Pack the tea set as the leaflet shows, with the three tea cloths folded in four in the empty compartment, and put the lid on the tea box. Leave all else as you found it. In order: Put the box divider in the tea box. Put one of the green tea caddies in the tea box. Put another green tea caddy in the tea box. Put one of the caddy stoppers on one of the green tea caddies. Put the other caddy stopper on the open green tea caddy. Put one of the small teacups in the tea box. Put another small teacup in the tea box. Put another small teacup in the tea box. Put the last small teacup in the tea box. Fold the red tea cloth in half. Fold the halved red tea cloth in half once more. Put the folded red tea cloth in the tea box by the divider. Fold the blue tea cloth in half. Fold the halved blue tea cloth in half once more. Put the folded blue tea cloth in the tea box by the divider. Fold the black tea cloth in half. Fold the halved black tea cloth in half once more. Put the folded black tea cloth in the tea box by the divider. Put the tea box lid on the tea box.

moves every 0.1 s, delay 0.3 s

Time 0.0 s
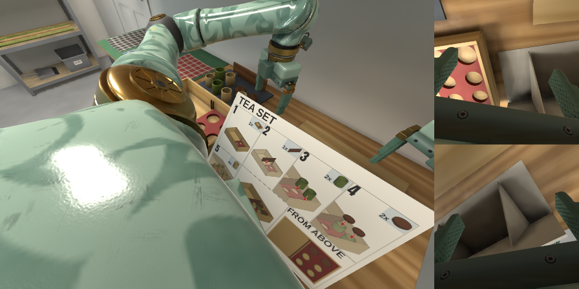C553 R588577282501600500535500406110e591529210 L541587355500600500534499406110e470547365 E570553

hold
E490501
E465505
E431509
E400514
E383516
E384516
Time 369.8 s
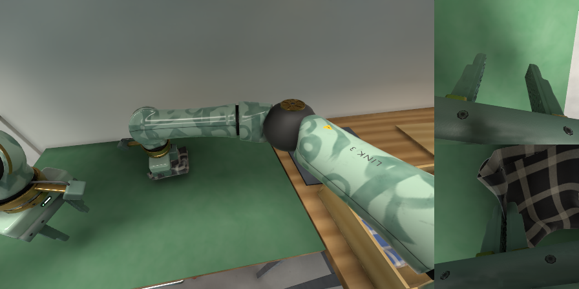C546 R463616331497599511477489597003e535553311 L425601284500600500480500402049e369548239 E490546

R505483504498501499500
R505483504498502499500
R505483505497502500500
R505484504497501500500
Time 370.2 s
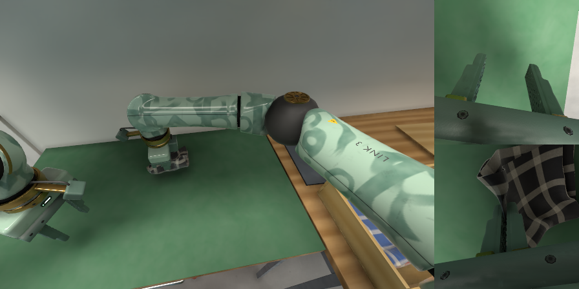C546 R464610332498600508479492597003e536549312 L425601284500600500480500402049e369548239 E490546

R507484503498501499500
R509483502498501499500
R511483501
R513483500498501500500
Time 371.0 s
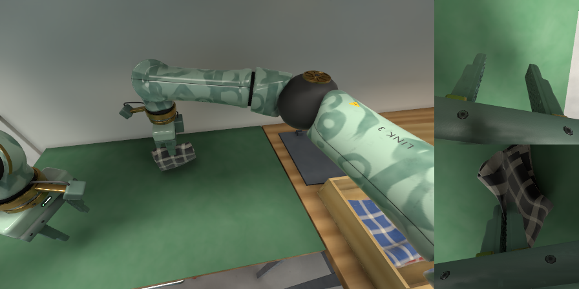C546 R471596335499600502482498598003e542541314 L425601284500600500479500402049e369548239 E490546

R509490498499500500500
R506494499
hold
hold
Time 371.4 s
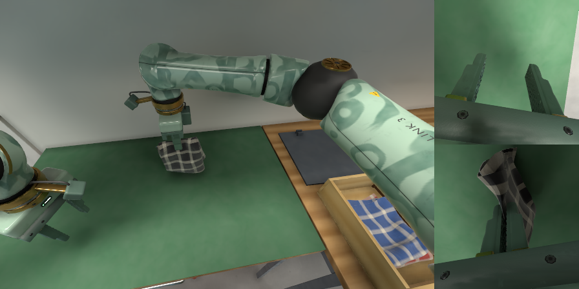C546 R476590334500600501483499598003e547537315 L425601284500600500479500402049e369548239 E490546

R500499500
hold
hold
hold
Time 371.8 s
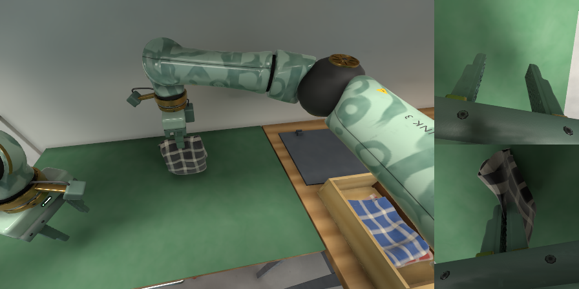C546 R477589334500600500483500598003e547537315 L425601284500600500480500402049e369548239 E490546

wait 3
R503499499
R507497499
R513494499500501500500
R518492498
R523491498
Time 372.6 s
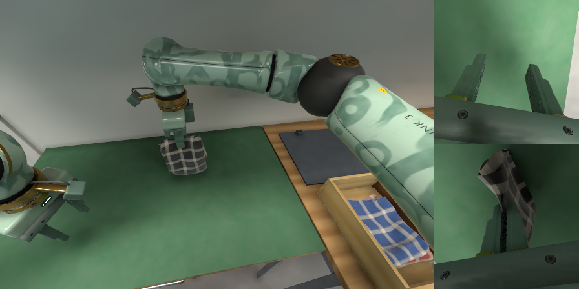C546 R478589334500600500482500598003e549537315 L425601284500600500479500402049e369548239 E490546

R526490497
R528489497
R528489498
R528489498499501499500
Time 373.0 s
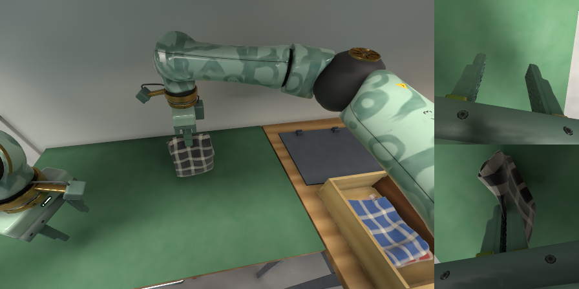C546 R486586333499600500483499599003e558534316 L425601284500600500479500402049e369548239 E490546

R527489497
R527489497
R527489497
R528489497500501500500
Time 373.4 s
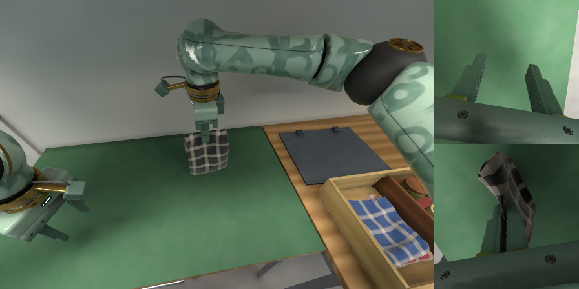C546 R498581332500600500484500599003e569531316 L425601284500600500480500402049e369548239 E490546

R528490497
R529492497
R530493496
R532495495
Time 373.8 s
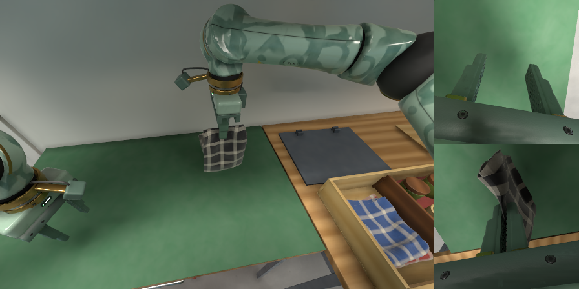C546 R509577331499600500485500599003e581528313 L425601284500600500479500402049e369548239 E490546

R532496495
R532496495
R532496494
R532496494
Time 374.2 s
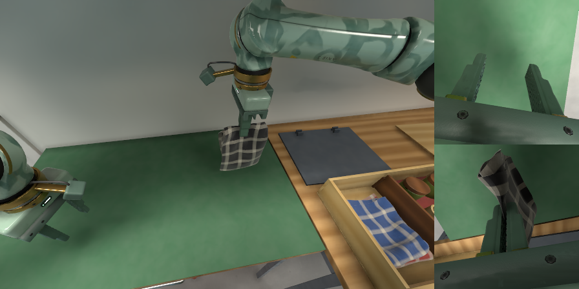C546 R522575330499600500485500599003e593528309 L425601284500600500479500402049e369548239 E490546

R533497494
R533497495
R532497495
R532496494
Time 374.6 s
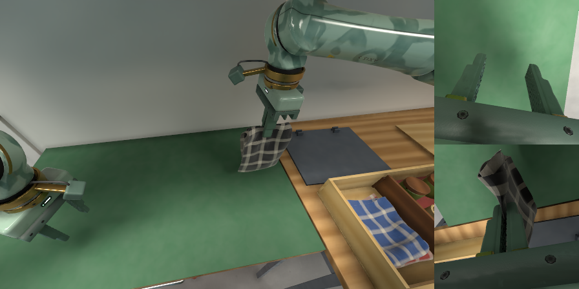C546 R535573328499600500485500599003e605528303 L425601284500600500479500402049e369548239 E490546

R532496494
R531497493
R530498492
R529499491
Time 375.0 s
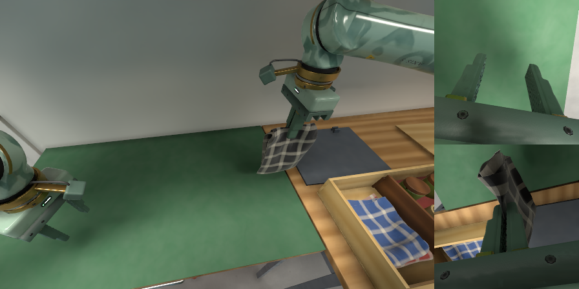C546 R549572325499600500485500599003e616529295 L425601284500600500479500402049e369548239 E490546

R528499491501500499500
R528499491
R528499491
R528500490
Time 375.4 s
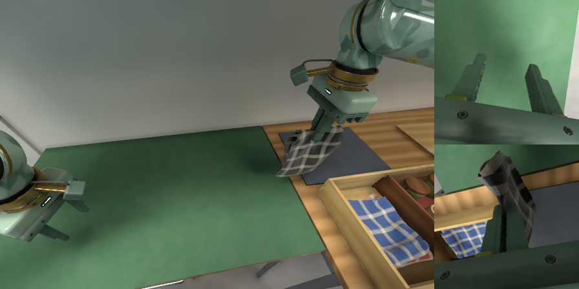C546 R562572322499600500485500599003e624532285 L425601284500600500479500402049e369548239 E490546

R528500490501500500500
R528499490
R528499491
R527499491
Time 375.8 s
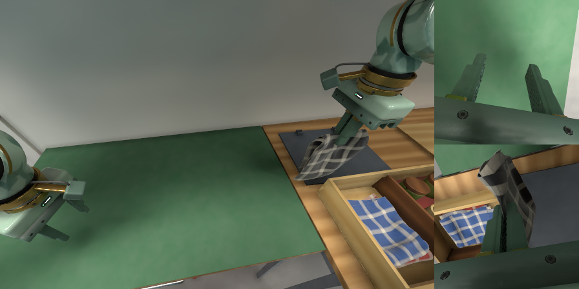C546 R573572318499600501485499599003e631535275 L425601284500600500479500402049e369548239 E490546

R527500491
R526500491501500499500
R525500491
R522501493501501500500
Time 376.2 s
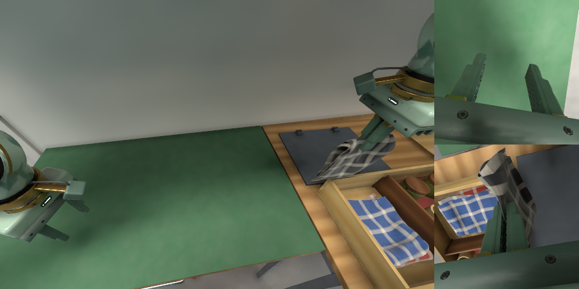C546 R585572315499600502485498599003e636538265 L425601284500600500480500402049e369548239 E490546

R520502495
R518502495
R517502495501500500500
R515503496
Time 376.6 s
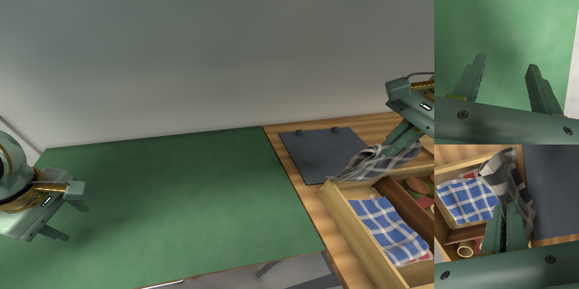C546 R595572312499600504485496599003e639541256 L425601284500600500480500402049e369548239 E490546

R514505497
R511508497500500499500
R507511498499500499500
R504514499
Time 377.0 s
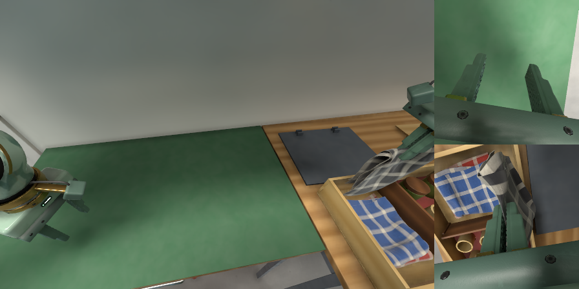C546 R602574310499600505485495599003e640543250 L425601284500600500479500402049e369548239 E490546

R501516499499500500500
R500515499499500500500
R500513499
R500509500499500500500
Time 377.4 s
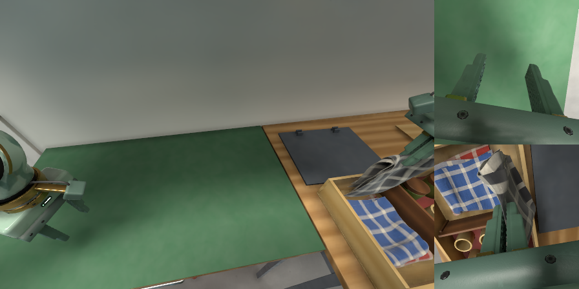C546 R605579310499600503485497599003e640544248 L425601284500600500479500402049e369548239 E490546

R500505500
R500502500
hold
hold
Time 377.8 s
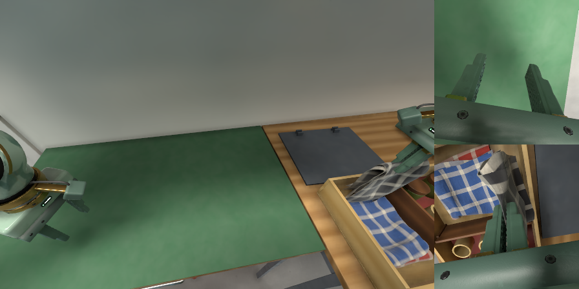C546 R604584309499600502485498599003e640545248 L425601284500600500479500402049e369548239 E490546

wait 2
R500501499
R500503498
R501506496e500505495
R501509495501500501500e500508492 Le501502501
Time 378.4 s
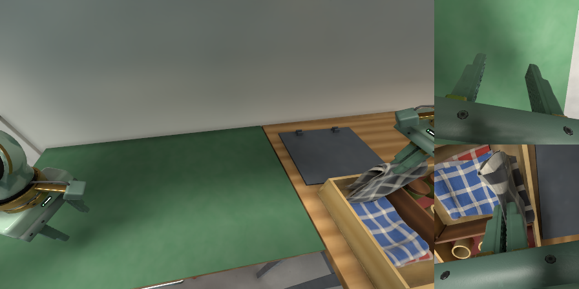C546 R605584309499600502485498599003e640545247 L425601284500600500479500402049e369548239 E490546

R501511494
R501512492502500501500
R502514489502500501500
R502513489
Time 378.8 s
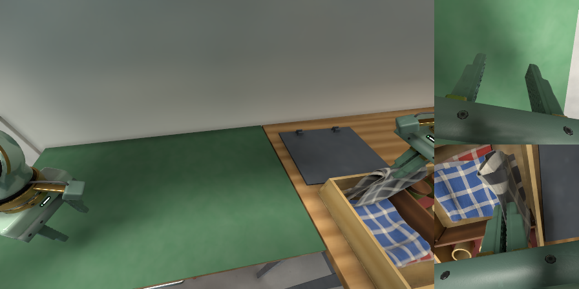C546 R605588308498600503485497599003e640547244 L425601284500600500479500402049e369549239 E490546

R502512489501500501500
R502512489502500501500
R502512488502500501500
R502513488502500501500
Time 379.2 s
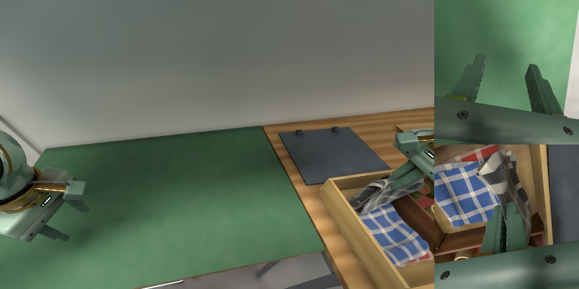C546 R605594303497600505485495599003e641550238 L425601284500600500479500402049e369549239 E490546

R502513488502500501500e496511482
R502513488502501501500e496512480
R502512488502500501500e495512481
R502513488501500501500e495512481
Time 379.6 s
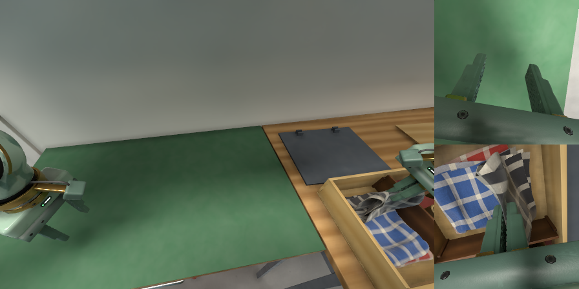C546 R606599299496600508485491599003e640554229 L425601284500600500479500402049e369549239 E490546

R502512489502500501500
R502512489502500501500
R502511489502500501500
R501510490
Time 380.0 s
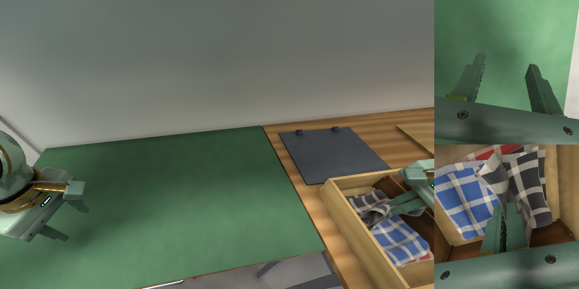C546 R607605294494599511485489598003e637558221 L425601284500600500479500402049e369549239 E490546

R501509491501500500500
R502510491502500500500
R502510491e491512484
R502509491502501500500e490512485
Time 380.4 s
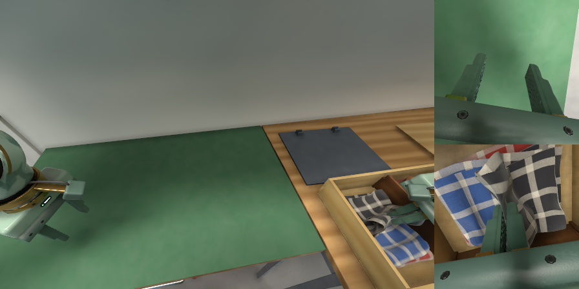C546 R608609290493599513485486598003e635562215 L425601284500600500480500402049e369549239 E490546

R501508493e492510486
R501508493501500501500
R501505495
R501503497501500500500
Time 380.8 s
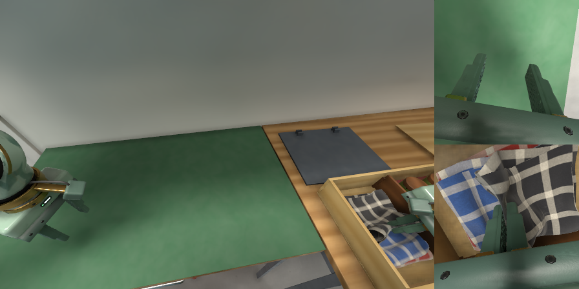C546 R608614287493599515486484598003e631566208 L425601284500600500479500402049e369549239 E490546

hold
hold
hold
R500500499499500500510
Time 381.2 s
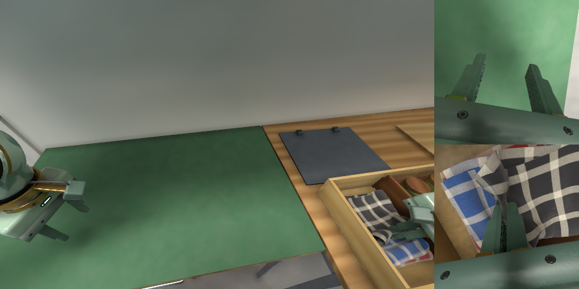C546 R609615285492598517486483597003e629568206 L425601284500600500479500402049e369549239 E490546

R500499498499500500509
R500499497498500500500
R500499496497500500510
R501498495496500499500
R501497494495500499515
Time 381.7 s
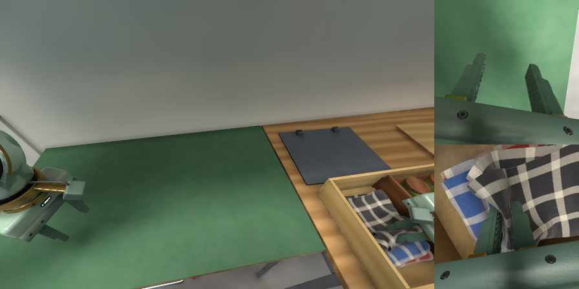C546 R608615285492599515486484598012e630567206 L425601284500600500479500402049e369549239 E490546

R501496492494500499500
R501495491493500499503
R502494491493499499500e506487508
R502493491492499499500e507487508
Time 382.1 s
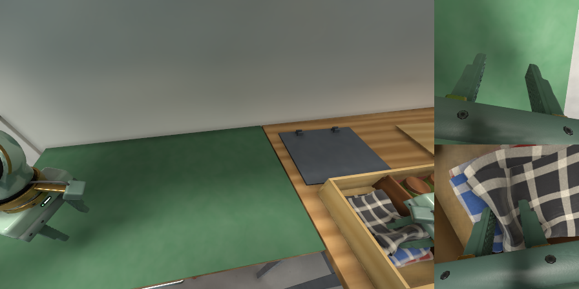C546 R609614283494599509485490598029e632563208 L425601284500600500479500402049e369549239 E490546

R502491491492500499500e507487510
R501490491492500499500
R500487493492499499500
R500484496493499499503
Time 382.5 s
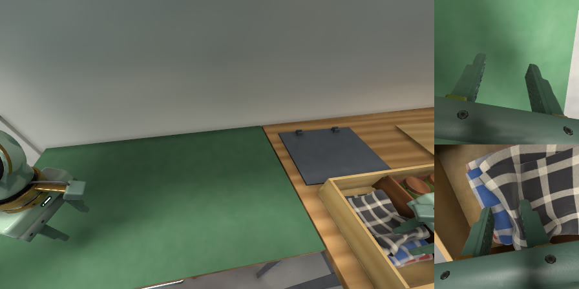C546 R610612279495600498485501599032e634557211 L425601284500600500479500402049e369549239 E490546

R500481500495500499500
R500480503497500500504
R500479508499500500500e504492512
R499479514501500499504
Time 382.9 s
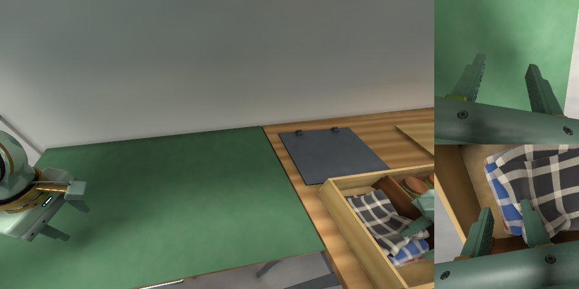C546 R610606277497599488484512598035e637550216 L425602284500600500479500402049e369549239 E490546

R499481518504500499500
R499484518505500499500
R500488514504500499500
R500492509502500499500
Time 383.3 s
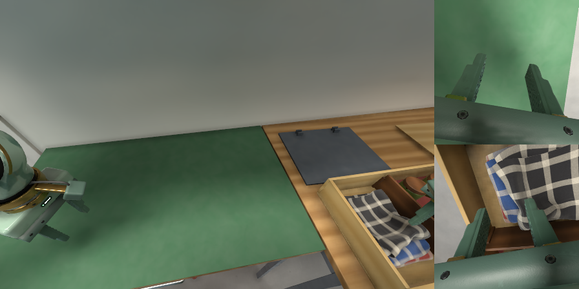C546 R610597280498599487484512598043e639546221 L425601284500600500479500402049e369549239 E490546

hold
hold
hold
hold
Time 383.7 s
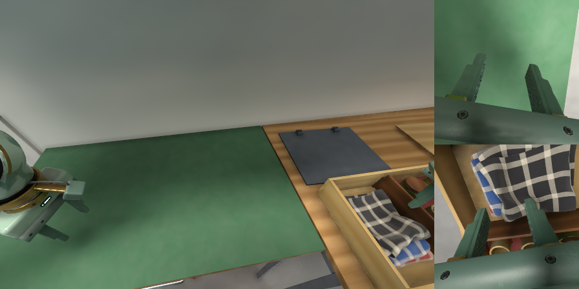C546 R610593286499600492484508598043e640545225 L425601284500600500480500402049e369549239 E490546

R500500500500502500500
R501501500500504500500
R501502499500508499500
R501502498500511499503
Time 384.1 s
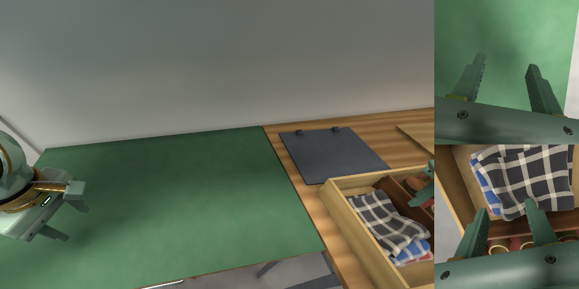C546 R610593286499600492485508599043e640545225 L425601284500600500479500402049e369549239 E490546

R500503498501514498500e499501498
R501503498501515498500
R501504498500516498500
R501504498500516499500
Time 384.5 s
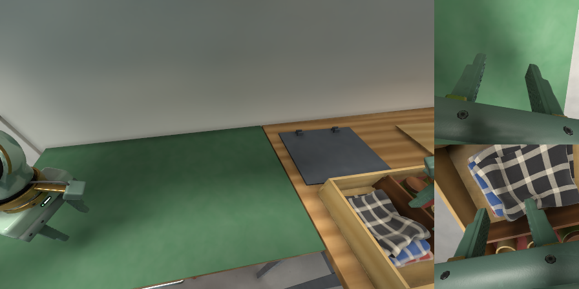C546 R610594285500600492501508600046e639545224 L425601284500600500479500402049e369549239 E490546

R500504498500516498500
R501503498500517498500e500499498
R501503498500517498500
R501504498500516499500
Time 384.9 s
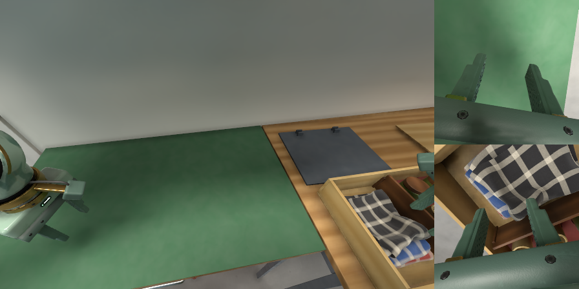C546 R610596285501600493524507597046e639543223 L425601284500600500479500402049e369549239 E490546

R501504498500516499500
R501504498500516498500
R501504498500516498500
R501504498500516498500e500500499
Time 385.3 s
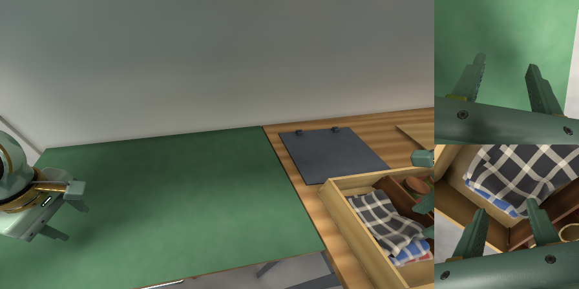C546 R611597284501600492547507588046e639543222 L425601284500600500480500402049e369549239 E490546

R501503498500516498500
R500503498500516498500
R500504498500517499500
R501504498500517499503
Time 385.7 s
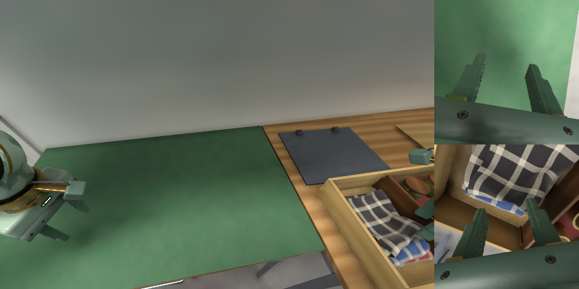C546 R611599284502600492567505574046e639542222 L425601284500600500479500402049e369549239 E490546

R501504497500516498500e499499500
R501503498500516498500
R501503498500516498500
R501503498500516498500
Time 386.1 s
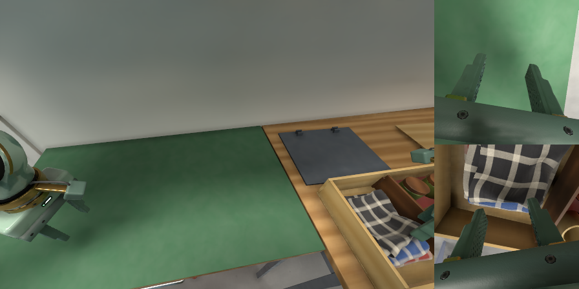C546 R611601283502600491583504556049e639540222 L425601284500600500479500402049e369549239 E490546

R501504498500516498500
R500504498500516499500e500500500
R501506498500514499500
R501507497500512499500
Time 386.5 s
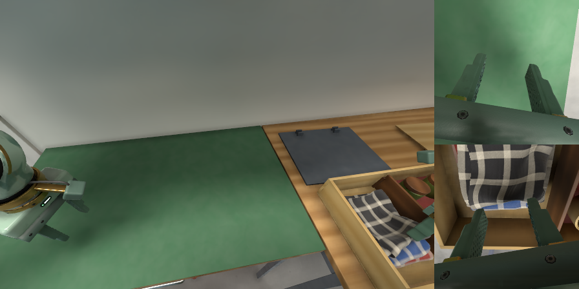C546 R612602282502600490594501534049e639538221 L425601284500600500479500402049e369549239 E490546

R501510497500509499500
R500512497500505499500
R500514497
R501515496
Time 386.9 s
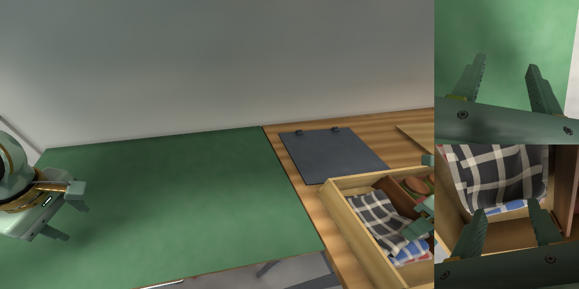C546 R612606281502599490599500517049e639539221 L425602284500600500480500402049e369549239 E490546

R501514496e499506499
R501512497
R500510497
R501508497
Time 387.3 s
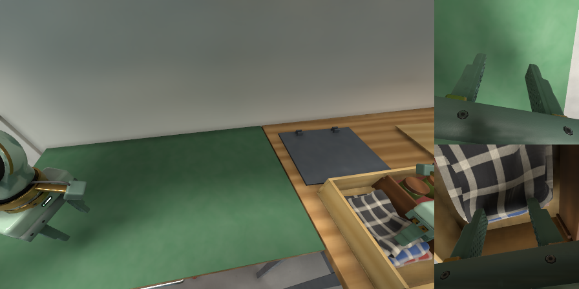C546 R612612280502599490599499515049e639540221 L425601284500600500479500402049e369549239 E490546

R501507497
R500507498
R500505499
R500503499
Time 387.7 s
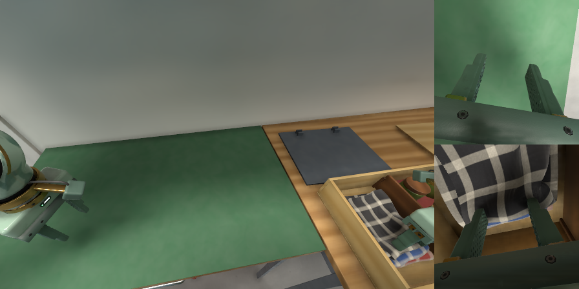C546 R612616279502599490599500515049e639540221 L425601284500600500480500402049e369549239 E490546

hold
hold
hold
R500498500
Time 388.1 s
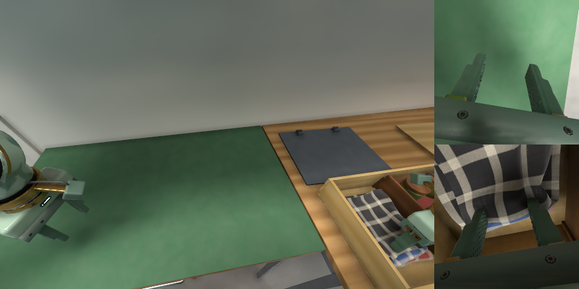C546 R612617278502599490599499516049e639541221 L425601284500600500479500402049e369549239 E490546

R500496500
R500493500
R500489501
R500483501e499500497
R499478502
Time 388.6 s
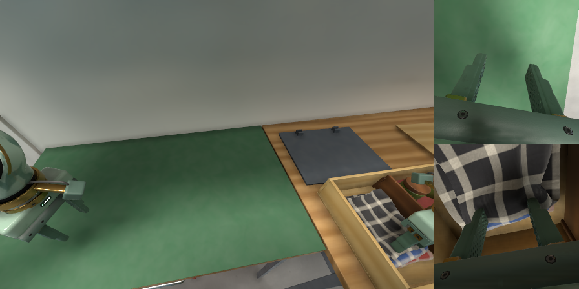C546 R612616278502599490599499516049e639540220 L425601284500600500479500402049e369549239 E490546

R499472504501501500500
R499468505502501500500
R498467506502500501500e499494498
R498469506e500494501
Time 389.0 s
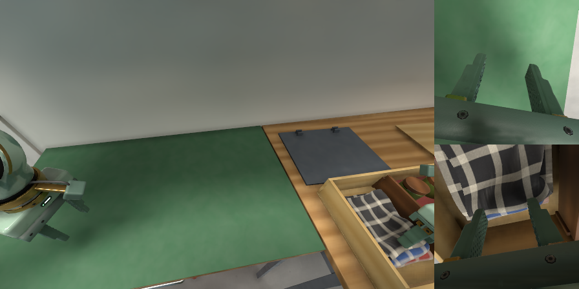C546 R612607280502600490599499515049e638539219 L425601284500600500479500402049e369549239 E490546

R499476505501500500500e500495503
R500485503501500500500e500497501
R500492501
R500497500
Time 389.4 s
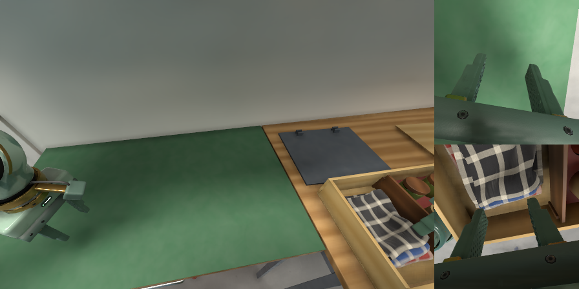C546 R612594282502600493599499515049e638536219 L425601284500600500479500402049e369549239 E490546

hold
hold
hold
R500501500 L500497499
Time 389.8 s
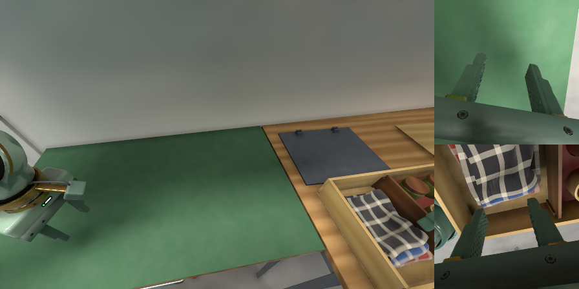C546 R612593282502600493599499515049e638536219 L425602284500600500480500402049e369549239 E490546

Re501497501 L500494499e501496499
Re502495501 L500491500e501492499
Re503493502 L500488500e502489498
Re503492502 L500486499e502488498
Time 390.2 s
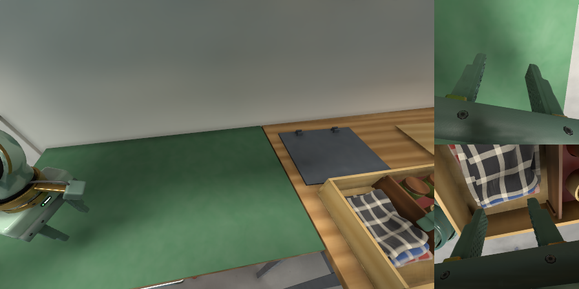C546 R612594282502600493599499515049e638536219 L425601284500600500480500402049e369549239 E490546

Re503489502 L500484499e502485497
R500501499e503488502 L500483500e502484498
Re503486503 L500481500e502481497
Re503485503 L500480499e502480497
